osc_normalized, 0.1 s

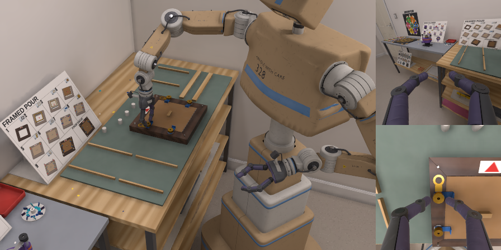R 420 -407 875, 0 -1 -100, -80 -61 1, 28, tips 0 -23 146, 0 22 147. L 332 180 969, 90 -33 -27, -35 -94 0, 42, tips 0 30 146, 0 -29 147. Base. Camera 968 905 1937, -40 -69 -61, -87 50 1

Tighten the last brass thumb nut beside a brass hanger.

[0.000, -0.002, -0.010, 0.001, 0.001, 0.323, 0.56, 0.000, 0.000, 0.000, 0.000, 0.000, 0.000, 0.000, 0.000, 0.000, 0.000, 0.000, 0.000, 0.33, 0.000, 0.000, 0.000, 0.000, 0.000, 0.000, 0.000, 0.000, 0.000]
